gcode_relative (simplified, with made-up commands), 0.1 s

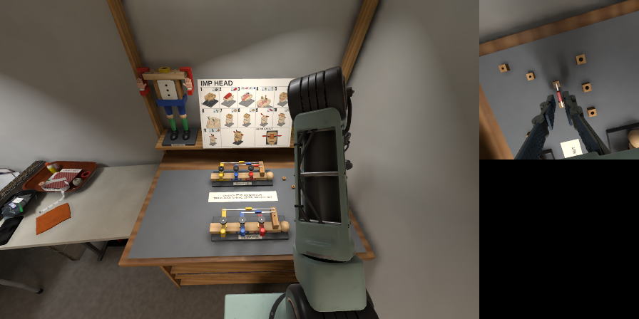R 504 -207 934, 0 0 -100, -100 -1 0, 19. Base. Camera 3 133 1588, 73 -2 -68, -2 -100 0

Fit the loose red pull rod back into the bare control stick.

G91 G1 X0.0 Y0.0 Z-3.5
